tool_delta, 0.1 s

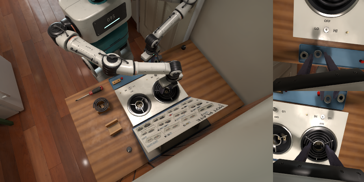R 176 937 391, 0 100 0, 88 0 47, 63. L 77 991 601, 1 100 0, -73 0 -69, 48. Base. Camera 1809, -1 93 38, 100 1 0

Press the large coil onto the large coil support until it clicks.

R502494491500500500497 L502500500500500500500 B500500500
